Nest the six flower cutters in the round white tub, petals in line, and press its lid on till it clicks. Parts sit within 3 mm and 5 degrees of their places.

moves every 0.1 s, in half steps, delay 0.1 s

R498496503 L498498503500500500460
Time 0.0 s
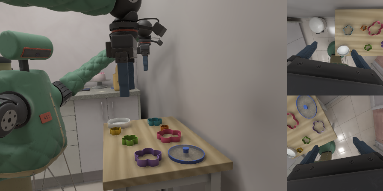C509 R492520365500600500496500400110e384467298 L505512512500600500496500400110e445476621

R497496498 L498498499500500500460
R497494490 L500502493500500500460
R497488470 L504510481500502500460
R497482448 L509518464500504500460
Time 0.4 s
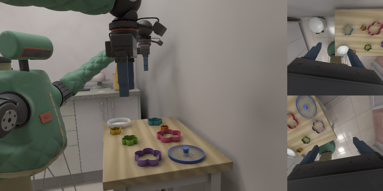C509 R492519362500600500496500400110e383468297 L505513510500600500495500400066e447476620

R494476421 L515530446500504500474
R494472401 L519542432498504499500e552496447
R494470398 L523552422498506499500e558498439
R495472406 L521556421500506500500e561502435
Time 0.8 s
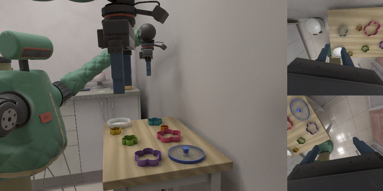C509 R491514343500600501496501400110e376477291 L509522496500600500492500400040e456475611

R494476424 L523560422500506500500e566508432
R495480444 L523564422498506499500e565512429
R495486466 L523562422498506499500e564514428
R496490482 L522566420498506499500e563518422
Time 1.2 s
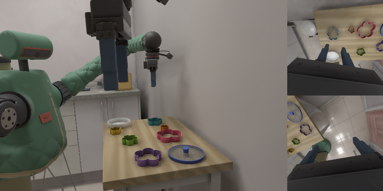C509 R490511330500600500496500400110e373482288 L514535479500600500488500401040e467476597

R498494493 L522564420498506499500e561520421
L521566421498506499500e560524420
L524566421498506499500e559528417
L522570420500506500500e559534414
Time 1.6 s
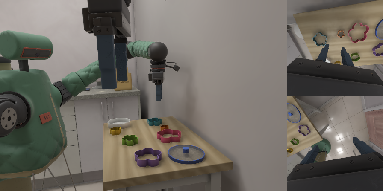C509 R490510329500600500496500400110e373482288 L519549462500600500483500401040e478480582

L523568422500506500500e554534413
L521570421498506499500
L521562428498506499500
L518556436498506499500
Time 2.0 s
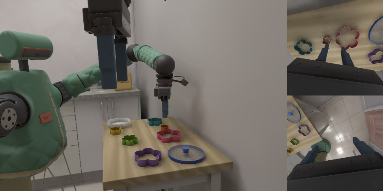C509 R490511329500600500496500400110e373482288 L524564446499600500479500402040e488486565

L513544450
L510532463500504497500e523522450
L508520476e515514464
L502510487
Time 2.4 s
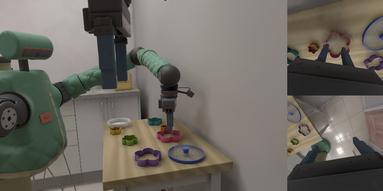C509 R490510329500600500496500400110e373482288 L527572437500600500476500403040e492490556

L500504497
hold
hold
hold
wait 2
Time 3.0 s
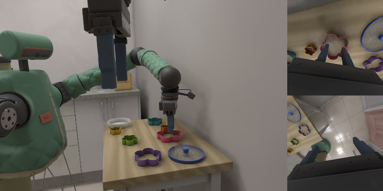C509 R490510329500600500496500400110e373482288 L527573436500600500476500403040e492491556

R495494504 L496494502
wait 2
L498496503
R498496503
L498498503
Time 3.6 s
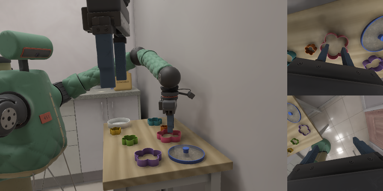C509 R490510329500600500496500400110e373482288 L527572436500600500476500403040e492490556

L499504502499500502500
L500510500
L500518500
L499524502
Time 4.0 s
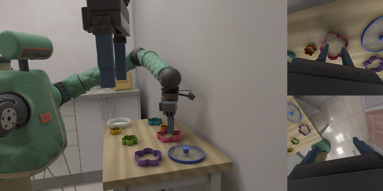C509 R490510329500600500496500400110e373482288 L527574436500600500476500403040e493492556

L498522503
L499516502500500500511
L497506500
hold
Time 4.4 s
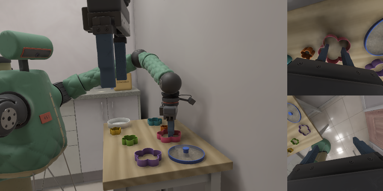C509 R490510329500600500496500400110e373482288 L527579436499600500476500403046e494494555

hold
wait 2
L499486502
L498472503e498492493
L492458507e494484498
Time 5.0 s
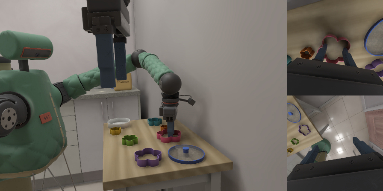C509 R490510329500600500496500400110e373482288 L527577436499600500476500403050e493493556

L486452512e491482506
L471456526500502500500e488484519
L454466538e486486532
L437480551500502500500e483490550
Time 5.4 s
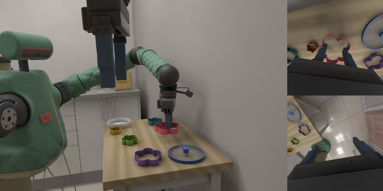C509 R490510329500600500496500400110e373482288 L523569440500600500476500403050e490488561

L426492560500504500500e481494556
L418496566e477494565
L417496568500504500500e475496564
L414498568e472496564
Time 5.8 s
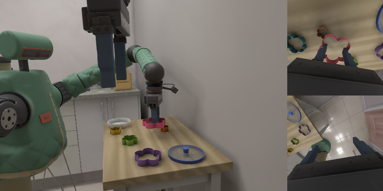C509 R490510329500600500496500400110e373482288 L508567452500600500474500404050e484485576

L413498570499504502500e469498565
L414498568
L417498568502502501500
L417498568502502501500
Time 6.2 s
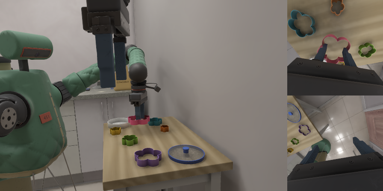C509 R490510329500600500496500400110e373482288 L493568464500600499471499404050e478484587

L418500566502504501500e465502561
L425504561e466504552
L435506551500502500500e472506544
L450508540499502502500e481510533
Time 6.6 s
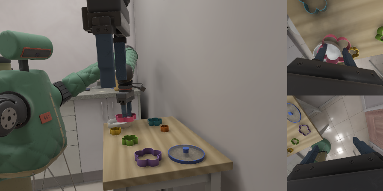C509 R490510329500600500496500400110e373482288 L475568479500600500470500405050e468484603

L466506529e489510522
L478504519
L487502510
hold
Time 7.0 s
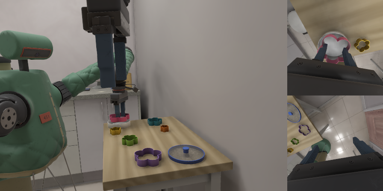C509 R490510329500600500496500400110e373482288 L469570484499600499469499405050e466485607

hold
hold
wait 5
L498502503501502498500
L498508503
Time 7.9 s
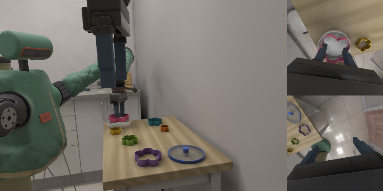C509 R490510329500600500496500400110e373482288 L469570484500600500468500405050e466485607

L496516502
L497522500
L499526502
L499524502500500500500
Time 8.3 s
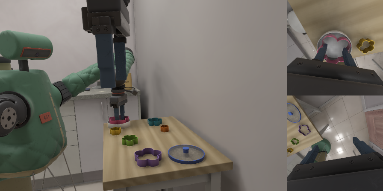C509 R490510329500600500496500400110e373482288 L468575484500600500468500405050e468487606

L498516503
L496508502
L497502500
L499500502
